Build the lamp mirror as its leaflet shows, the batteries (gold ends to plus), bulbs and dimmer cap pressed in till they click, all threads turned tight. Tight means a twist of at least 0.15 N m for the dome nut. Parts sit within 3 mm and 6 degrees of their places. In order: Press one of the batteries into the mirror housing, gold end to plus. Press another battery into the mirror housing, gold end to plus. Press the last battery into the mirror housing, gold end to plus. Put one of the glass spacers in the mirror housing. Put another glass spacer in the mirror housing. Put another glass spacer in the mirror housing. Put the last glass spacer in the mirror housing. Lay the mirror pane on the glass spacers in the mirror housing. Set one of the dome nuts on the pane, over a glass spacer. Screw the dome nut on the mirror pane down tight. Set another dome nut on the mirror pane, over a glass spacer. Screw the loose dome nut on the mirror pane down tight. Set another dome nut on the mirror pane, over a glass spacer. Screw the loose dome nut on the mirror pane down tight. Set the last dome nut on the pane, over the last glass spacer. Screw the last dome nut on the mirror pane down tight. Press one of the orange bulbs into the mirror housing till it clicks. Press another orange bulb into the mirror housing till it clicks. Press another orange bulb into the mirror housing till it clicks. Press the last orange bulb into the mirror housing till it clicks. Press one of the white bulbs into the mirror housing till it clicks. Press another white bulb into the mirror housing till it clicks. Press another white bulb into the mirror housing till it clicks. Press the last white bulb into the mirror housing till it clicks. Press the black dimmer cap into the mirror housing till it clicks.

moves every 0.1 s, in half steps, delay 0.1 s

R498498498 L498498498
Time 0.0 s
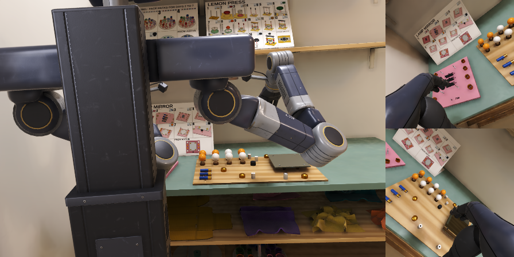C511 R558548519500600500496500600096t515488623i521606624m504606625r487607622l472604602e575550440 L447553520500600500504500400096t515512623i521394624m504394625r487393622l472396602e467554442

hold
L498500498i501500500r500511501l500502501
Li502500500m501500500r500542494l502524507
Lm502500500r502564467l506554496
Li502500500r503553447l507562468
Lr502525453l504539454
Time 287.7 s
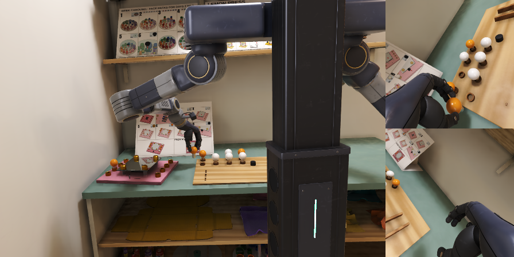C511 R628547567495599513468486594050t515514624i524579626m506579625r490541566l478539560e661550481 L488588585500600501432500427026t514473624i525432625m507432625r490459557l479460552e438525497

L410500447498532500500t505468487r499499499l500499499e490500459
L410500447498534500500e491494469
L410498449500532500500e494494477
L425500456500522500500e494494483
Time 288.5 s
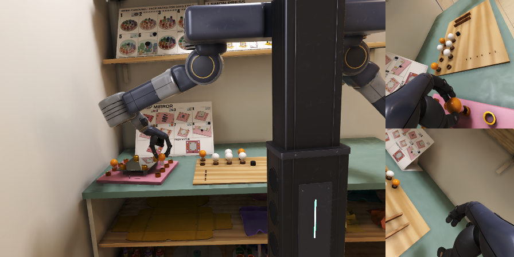C511 R628547567495599513468486594050t515514624i524579626m506579625r490541566l478539560e661550482 L455588566500600500411501455026t515473624i525432625m507432625r490458556l478458551e435525482

hold
hold
hold
L500512500
L500524500
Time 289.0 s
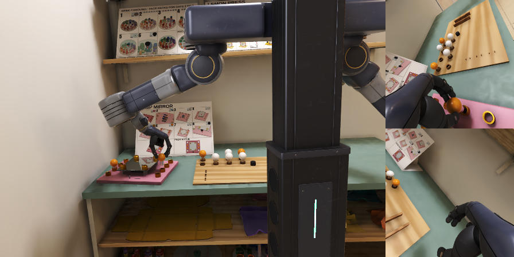C511 R628547567495599513468486594050t515514624i524579626m506579625r490541566l478539560e661550482 L455588566500600500411500455026t515473624i525432625m507432625r490458556l478458551e435525482

L500522500
L502516500
L502510498
L500508498
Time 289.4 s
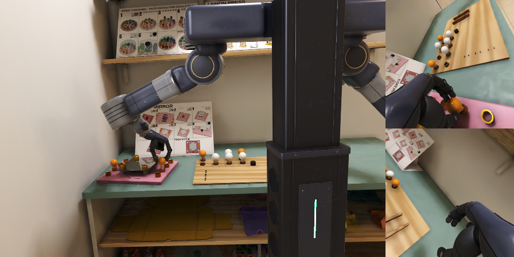C511 R628547567495599513468486594050t515514624i524579626m506579625r490541566l478539560e661550482 L455593566500600500411500455026t515473624i525432625m507432625r490458556l478458551e436528483

L500504498
hold
hold
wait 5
L502508498
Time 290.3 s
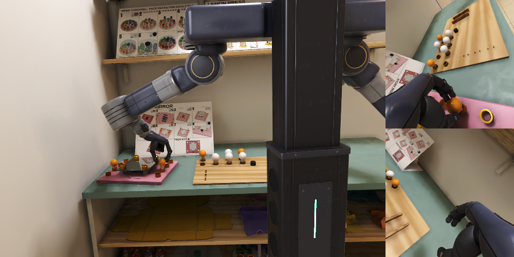C511 R628547567495599513468486594050t515514624i524579626m506579625r490541566l478539560e661550482 L455594566500600500411500455026t515473624i525432625m507432625r490458556l478458551e437528483

L502516498
L502518500
L500522498
L500528498
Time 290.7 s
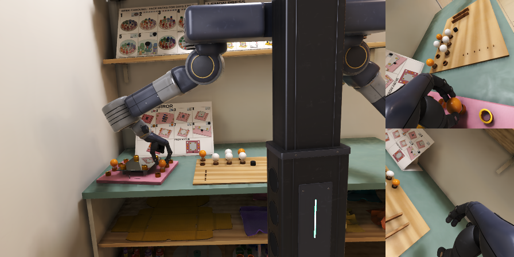C511 R628547567495599514468486594050t515514624i524579626m506579625r490541566l478539560e661550482 L455595566500600500411500455026t515473624i525432625m507433624r490458556l478458551e437529483

L500532498
L500532498t504466486i497516495m499515494r500499500
L500532498
hold
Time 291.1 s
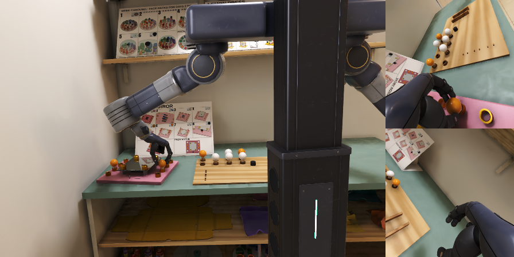C511 R628547567495599514468485593050t515514624i524579626m506579625r490541566l478539560e661550482 L455596566500600501411500455026t515474623i524433624m507433624r490457556l478458550e438530484

hold
L500518498t502482495i499508498m499508498e500500502
L500506500t500500501i500500501m500501500e496492502
L500502500t500502500i500498500m500499500
L500498498t500502500i500497500m501497500
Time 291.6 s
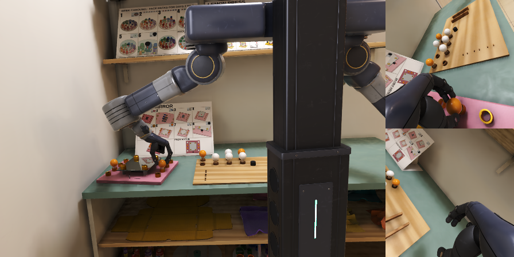C511 R628548567495599513468486594050t515514624i524579626m506579625r490541566l478539560e661550482 L456596567500600500411500455030t515477624i525432625m507433624r490457556l478458550e437528484

L500494498t500502499i500496499m500496500
L504486498t500499500i500500499m500499500
L514464501t500504500i500497500m500496500r500502502l500501502
L527446505i499497501m500496501r500501503l500501503
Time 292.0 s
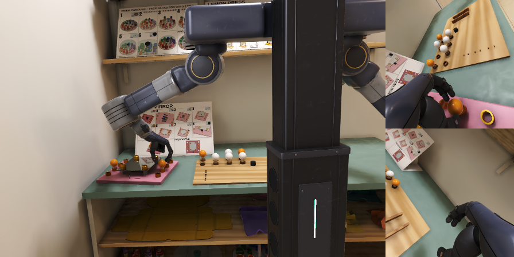C511 R628547567496599513468486594050t515514624i524579626m506579625r490541566l478539560e661550482 L456594567500600500411500455033t515478624i525429624m507430624r490457556l478458550e437528484

L554454516i499496501m500495501r500502507l501502506
L579470526500498500500r500501504l501501503e499488526
L594486530t501501501e504492536
L596494530500498500500i500499500r500500502l500500502e509498543
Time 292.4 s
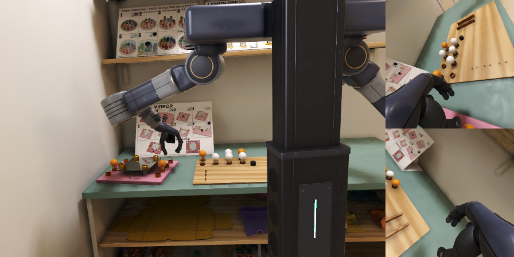C511 R628547567496599513468486594050t515514624i524579626m506579625r490541566l478539560e661550482 L469585571500600500411500454041t514482624i524426625m507425625r490459562l478460555e436525486

L596498530r500499503e513502547
L596500530502498500500e515502551
L596500530502496500500r500500502l500500502e520500554
L594498530e524498560
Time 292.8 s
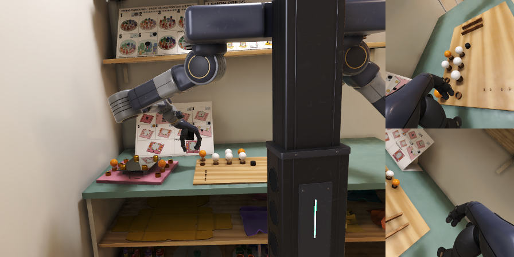C511 R628547567495599513468486594050t515514624i524579626m506579625r490541566l478539560e661550482 L491585579500600500412500453043t515482625i524425625m507425625r490458564l478460557e438524496

L596498530r500501501e529498563
L596500530502498500500r500501501e533498565
L594498530l501501501e539498564
L594498530500496500500e545496566
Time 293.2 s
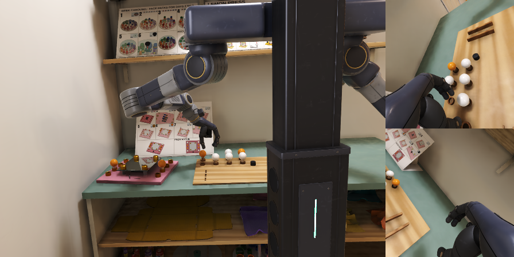C511 R628547567495599513468486594050t515514624i524579626m506579625r490541566l478539560e661550482 L514585587499600500413499451043t515482625i524425625m507425625r490460566l478460559e446523514

L594498530e551496565
L594500530502498498500e555496563
L594498530502498498500
L591498529502498500500
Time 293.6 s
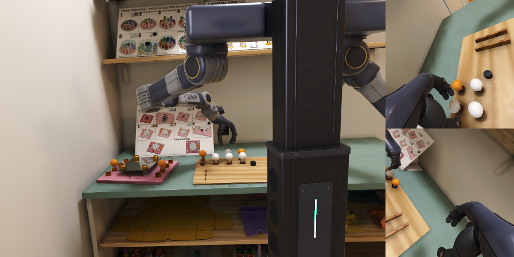C511 R628548567495599513468486594050t515514624i524579626m506579625r490541566l478539560e661550482 L535585594500600499414500450043t515482625i524425625m507425625r490460566l479461560e458522528

L577498524
L556500518e546494531
L529498509
hold
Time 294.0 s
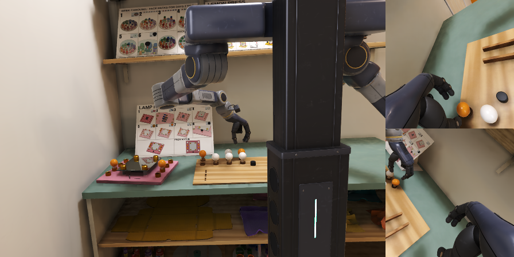C511 R628548568495599513468486594050t515514624i524579626m506579625r490541566l478539560e661550482 L548585599500600500414500449043t515482625i524425625m507425625r490460566l479461560e467521535

hold
hold
hold
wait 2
L498500496
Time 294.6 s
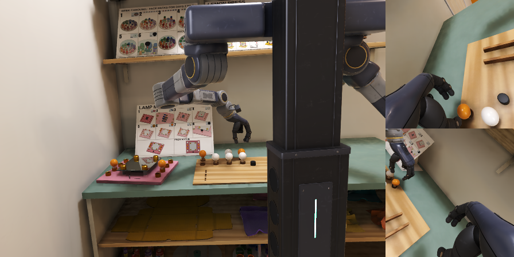C511 R628548567495599513468486594050t515514624i524579626m506579625r490541566l478539560e661550481 L548585599500600500414500449043t515482625i524425625m507425625r490460566l479461560e468521535

hold
hold
hold
L498518498
L496538498
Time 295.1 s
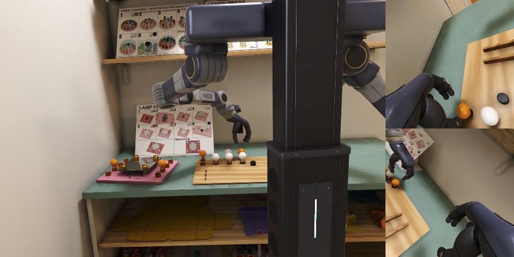C511 R628548567495599513468486594050t515514624i524579626m506579625r490541566l478539560e661550481 L548585599500600500414500449043t515482625i524425625m507425625r490460566l479461560e468521535

L496544498
L498542498t500495499i500503500m500503500
L498534498t500494499i500504500m500504500
L500522498t500495500i500504500m500504500
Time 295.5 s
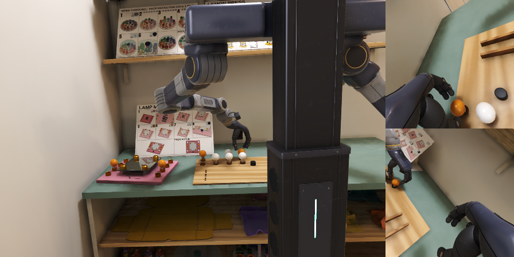C511 R628548567495599513468486594050t515514624i524579626m506579625r490541566l478539560e661550481 L548594599500600500414500449041t515482625i524425625m507425625r490460566l479461560e470527534

L500510498t500497500i500504500m500504500
Lt500497500i500504500m500504500
L498498498t500496500i500504500m500504500
Lt500501500i500504500m500499500
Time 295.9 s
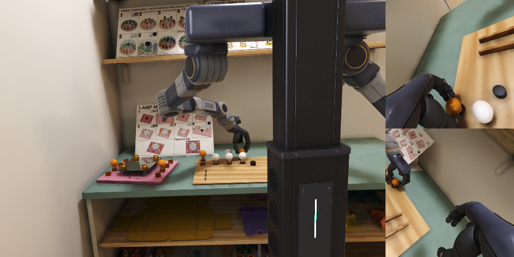C511 R628548567495599513468486594050t515514624i524579626m506579625r490541566l478539560e661550481 L548597599500600500414500449031t515477624i524431625m507431625r490460566l479461560e471528533

Lt500495499i500502499m499502499
Lt501481495i499508498m499508497r500500498l500499498
L498496498t503469489i498513496m499514495r500500497l501500497
L498492498t502476492i498511497m500511496
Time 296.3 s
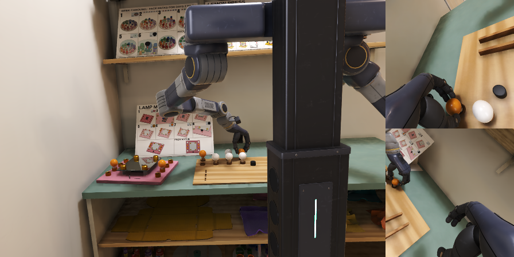C511 R628548567495599513468486594050t515514624i524579626m506579625r490541566l478539560e661550481 L548597599500600500414500449029t515475624i524432625m506432625r490460566l479461559e471528533

L500482498t502477493i498512497m500512496r500500497l501500497e497486506
L498470498t502477493i498513497m500513496r500500497
L487450495l500500498
L473434493t502475492i498513496r500500497l500500498
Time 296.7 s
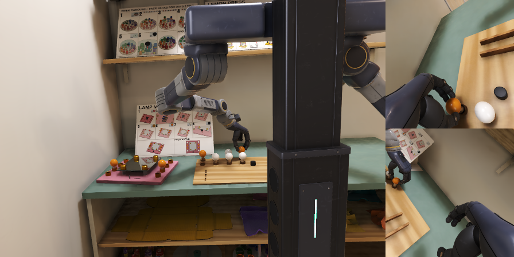C511 R628548567495599513468486594050t515514624i524579626m506579625r490541566l478539560e661550482 L547592599500600500414500449027t515474624i524432625m506432625r490460561l479461555e468525534

L442442486t502474491i498514496l500500498e452472481
L413462479498498500500t503472490m499514494r500499497l500499498e438482462
L395482477t503469489i498516495m499516494l500499498e436498448
L393492477t503468487i498517494m499516493r500499498e442506442
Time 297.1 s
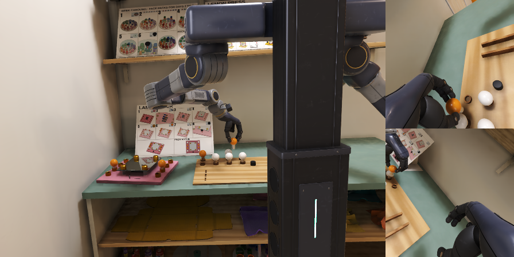C511 R628548567495599513468486594050t515514624i524579626m506579625r490541566l478539560e661550481 L533582596500600500414500448026t515474624i524433625m506432625r490460558l479460553e455521526

L393498477r500499498l500499499e447506439
L393500477l500499499e456506442
L395500477e462508442
L395498477500500500500r499498499e466506443
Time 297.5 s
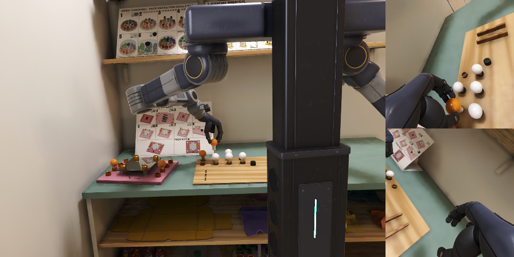C511 R628547567495599513468486594050t515514624i524579626m506579625r490541566l478539560e661550481 L512581591500600500414500448026t515473624i524433625m505433625r490459557l478459551e447522515

L393500477e470502447
L393500477e477502452
L393498479e481500458
L393500479e484498461
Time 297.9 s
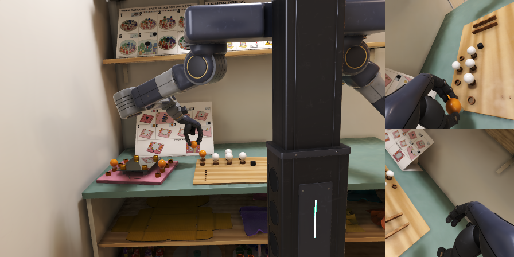C511 R628547567495599513468486594050t515514624i524579626m506579625r490541566l478539560e661550482 L488581587500600500414500448026t515473624i524433625m505433625r490457556l478459551e440523503

L393504477498498500500e489500467
L399510478e493502475
L426524484e499506486
L455536489
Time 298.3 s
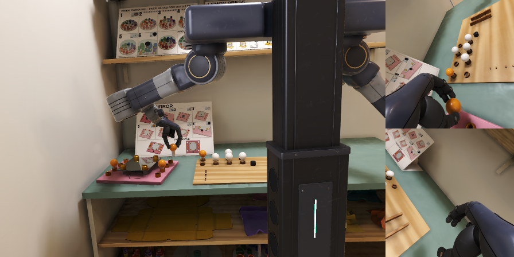C511 R628547567495599513468486594050t515514624i524579626m506579625r490541566l478539560e661550481 L465582582500600500415500447026t515473624i524433625m505433625r490457556l478459551e437523495

L479526494500500502500
hold
L500498498
hold
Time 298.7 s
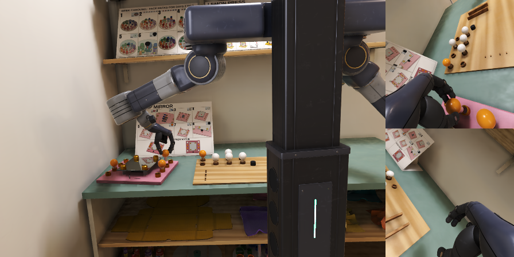C511 R628547568495599513468486594050t515514624i524579626m506579625r490541566l478539560e661550482 L459588581500600500415500447026t515473624i524433625m505433625r490457556l478459551e438525494

L502500498
L502510498
L504522498
L504522498
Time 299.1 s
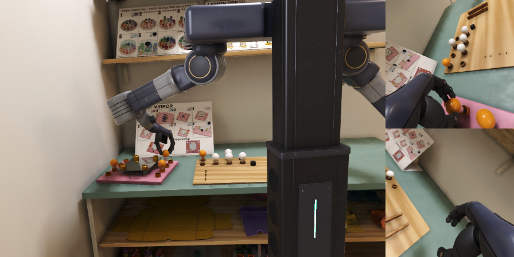C511 R628547567495599513468486594050t515514624i524579626m506579625r490541566l478539560e661550482 L459589581500600500415500447026t515473624i524433625m505433625r490457556l478459551e438526494

L502514498
L500510498
L500508498
L500504498
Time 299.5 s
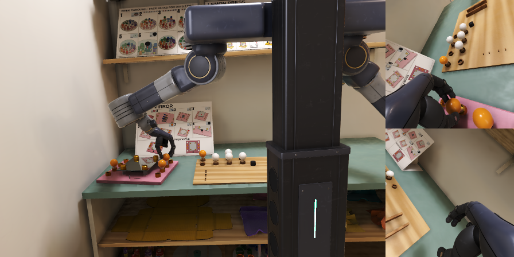C511 R628547567495599513468486594050t515514624i524579626m506579625r490541566l478539560e661550482 L459593580500600500415500447026t515473624i524433625m505433625r490457556l478459551e439528494

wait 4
L502498498
hold
L502498498
hold
hold
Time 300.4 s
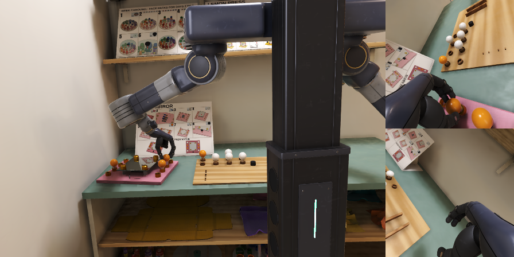C511 R628547567495599513468486594050t515514624i524579626m506579625r490541566l478539560e661550482 L459593580500600500415500447026t515473624i524433625m505433625r490457556l478459551e439528494

L500508498
L500516498
L502518498
L502520498
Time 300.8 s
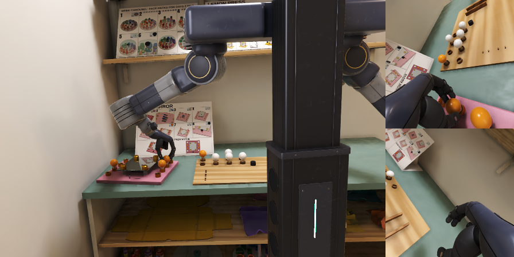C511 R628547567495599514468486594050t515514624i524579626m506579625r490541566l478539560e661550482 L459595580500600500415500447026t515474624i524434625m505433624r490457556l478459551e440529495

L500526498
L500532498
L500532498
hold
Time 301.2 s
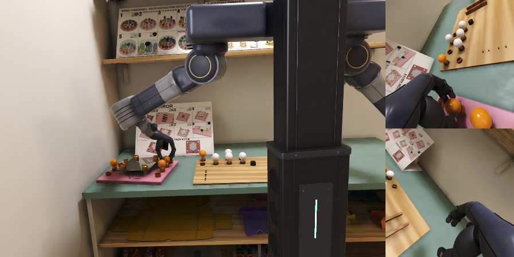C511 R628547567495599514468486593050t515514624i524579626m506579625r490541566l478539560e661550482 L459596581500600501415500447026t515475623i524434624m505434624r490457556l478459551e440530495

hold
L500516498t503474492i498511497m501511497e500498502
L502504498t501491498i499504499m500504499e496492500
L502500498t500501500i500499500m500499500
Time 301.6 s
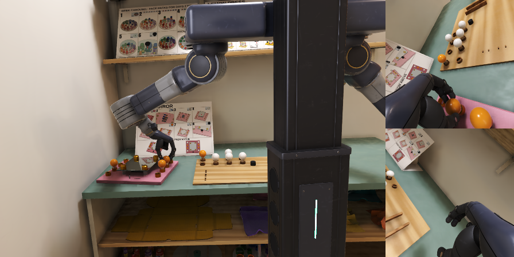C511 R628548567495599514468486594050t515514624i524579626m506579625r490541566l478539560e661550482 L459595581499600500415500447026t515475623i524434624m505434624r490457556l478459551e440529495

L502498498t500502500i500498500m499498500
L502494498t500503500i500497500m500497500
L502486498t499500500i500499500m500499500
L508468501500496500500t500504500i500495500m500496500r500501501l500500501
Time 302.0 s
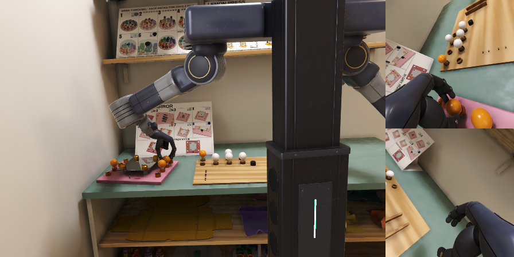C511 R628547567495599513468486594050t515514624i524579626m506579625r490541566l478539560e661550482 L460595581500600500415500447032t515479624i524432625m505431624r490457556l478459551e440529495

L515452505500488500500i500495500m501495500r500502504l500500503
L525458511500478500500i500495501m501495501r500501503l500501503
L538472516500468500500t500501501i500497501m501497501r500501507l501502505e491486495
L544484520500464500500m501498501l501501503e494486499
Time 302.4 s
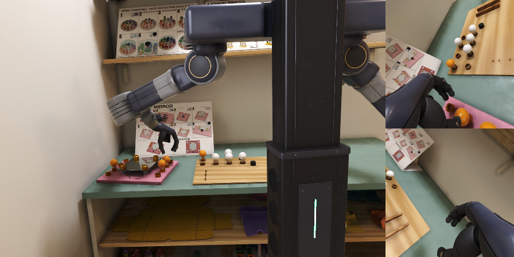C511 R628547567495599513468486594050t515514624i524579626m506579625r490541566l478539560e661550482 L465586583500600500425499434041t515482624i524426625m506426625r490459560l478460554e437525493

L546488521500464500500i500499500r500500504l500500503e496488504
L546494521502464500500r500500502l500500502e497486510
L546498521502464500500r500500502
L546498521500464500500
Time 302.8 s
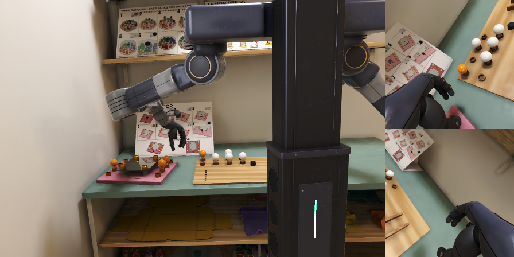C511 R628547567495599513468486594050t515514624i524579626m506579625r490541566l478539560e661550482 L474585588499600500442499418042t515482625i524425625m506425625r490459564l478460558e437523494

L548498521500464500500l501500501
L548498521502464500500r500501501
L546498521502464498500
L546498521500464498500l500501501e520504542
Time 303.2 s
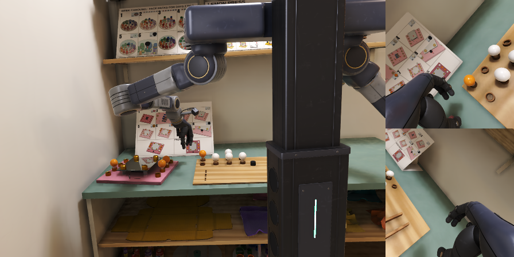C511 R628547567495599513468486594050t515514624i524579626m506579625r490541566l478539560e661550482 L485585594500600500470500405042t515482625i524425625m507425625r490460566l479460559e439520502

L546500521500464500500e525508546
L546500521500464500500
L546498521500466500500
L547498523502476500500
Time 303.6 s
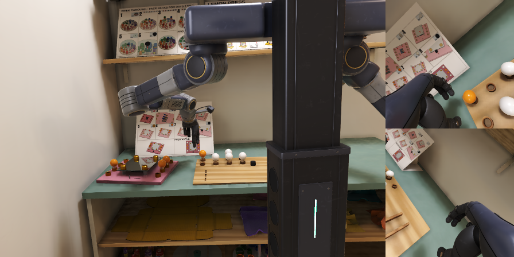C511 R628547567495599513468486594050t515514624i524579626m506579625r490541566l478539560e661550482 L494585598500600499493499400042t515482625i524425625m507425625r490460566l478461560e443522509

L544498521502488500500
L527498511
L508500501500498500500
L500500498
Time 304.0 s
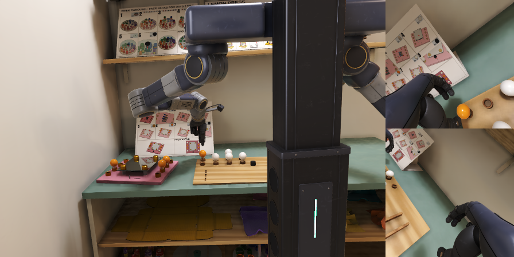C511 R628548568495599513468486594050t515514624i524579626m506579625r490541566l478539560e661550482 L502585602500600500501500400042t515482625i524425625m507425625r490460566l478461560e449525517

hold
L500502498
L496518496
L494538497e504512496
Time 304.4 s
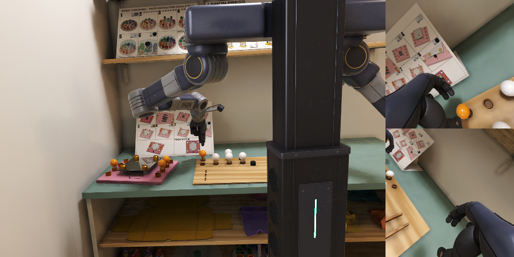C511 R628547567495599513468486594050t515514624i524579626m506579625r490541566l478539560e661550482 L502585602500600500502500400042t515482625i524425625m507425625r490460566l478461560e449525517

L496546496e508514499
L498544498t500495500i500504500m500504500
L500534498t500494500i500505500m500505500
L500522498t500494500i500505500
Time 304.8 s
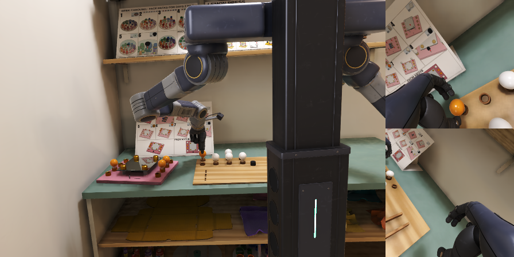C511 R628548567495599513468486594050t515514624i524579626m506579625r490541566l478539560e661550481 L501595602500600500502500400038t515480625i524427625m507427625r490460566l478461560e451529516

Lt500495500i500505500m500505500
L500502498t500495500i500505500m500505500
Lt500500499i499500500m500505500
Lt501493498i499503499m500502499
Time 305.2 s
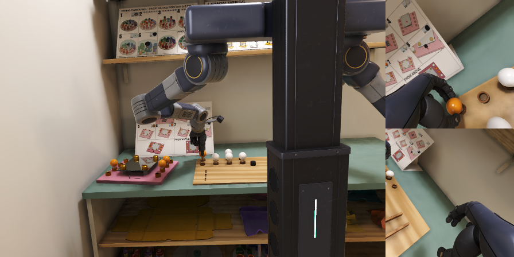C511 R628547567495599513468486594050t515514624i524579626m506579625r490541566l478539560e661550481 L501597602500600500502500400030t515476625i524431626m507432625r490460566l478461560e452530516

Lt502479494i499509498m499507497r500500498l501499498
Lt503467489i498515496m499512495r500500497
L500496498t502475492i499513497m499511496l501499497
L500494498t502476492i498514496r500500497
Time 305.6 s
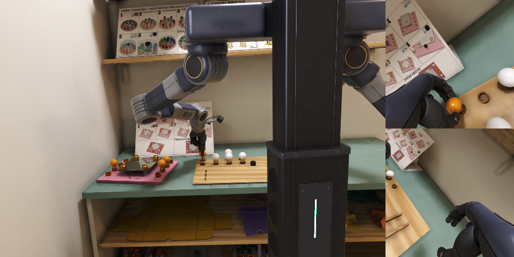C511 R628548567495599513468486594050t515514624i524579626m506579625r490541566l478539560e661550481 L501597602500600500502500400027t515473624i524431626m506432625r490460564l479460558e452530516

L500482498t502476492i498515496m500512495r500500497l501500498
L498468498t502475491l500500498
L490450497m500513495r500500497l500500498
L477436496500498500500t503473490i498516495l500500498e477464496
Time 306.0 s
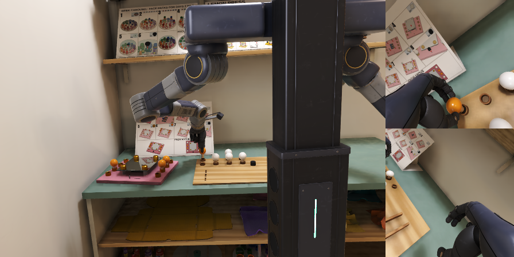C511 R628548568495599513468486594050t515514624i524579626m506579625r490541566l478539560e661550481 L501592602500600500502500400026t515473624i524431626m506433625r490460561l479460555e451529516

L445444494500494500500r500499497l500499498e468464483
L415460491500492500500r500499497l500499498e464472468
L398478491500492500500t503471490i498517495m500514495l500499498e465482455
L394492491500492500500t503470489m500514494r500499498l500499498e471488455
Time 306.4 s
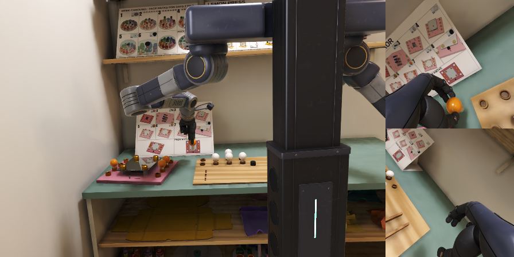C511 R628547567495599513468486594050t515514624i524579626m506579625r490541566l478539560e661550482 L487581601500600500506500400026t515473624i524431625m506433625r490459558l478459553e444522511

L394500489500492500500e475492456
L396500489500492500500t503469488i497518494m500515494r500499499e478490460
L396498491500492500500e482490466
L394498491500492500500e485490467
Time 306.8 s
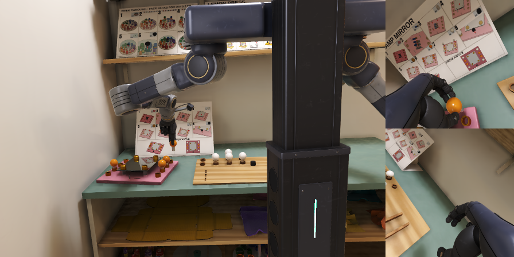C511 R628548567495599513468486594050t515514624i524579626m506579625r490541566l478539560e661550481 L464581599500600500512500401026t514473624i524432625m506433625r490459556l478458551e438520501

L394498489500490500500t504469488r500498499
L396498489500490502500t504467487
L396498491500492502500i498518494m499516493
L396498491500492500500e495492492
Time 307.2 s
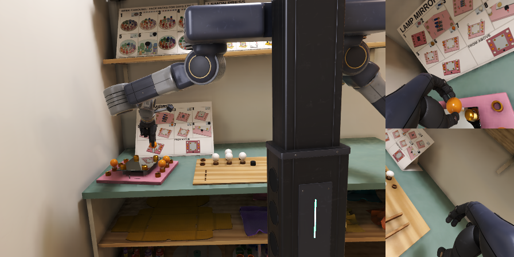C511 R628547567495599513468486594050t515514624i524579626m506579625r490541566l478539560e661550482 L440581597500600500519500402026t514473624i524432625m507433625r490457556l478458551e435518494

L396500489500492500500
L396498491500492502500
L398504491502490502500
L404510490502492500500
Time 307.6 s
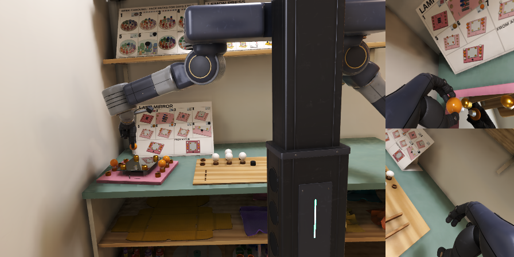C511 R628547567496599513468486594050t515514624i524579626m506579625r490541566l478539560e661550482 L417581595500600500525500403026t514473624i525432625m506433625r490457556l478458551e435518493

L427524492500494500500e510508523
L455534495
L482522498
L498506498
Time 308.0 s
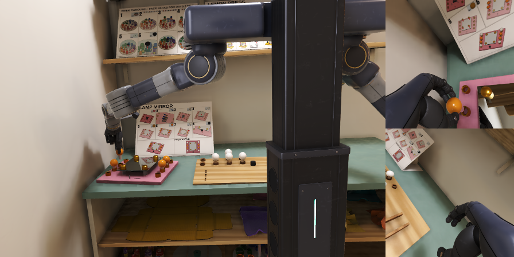C511 R628547567496599513468486594050t515514624i524579626m506579625r490541566l478539560e661550482 L403587594500600500529500404026t514473624i525432625m506433625r490457556l478458551e437521497

L502498498t505467486
hold
L502500498
L502510498
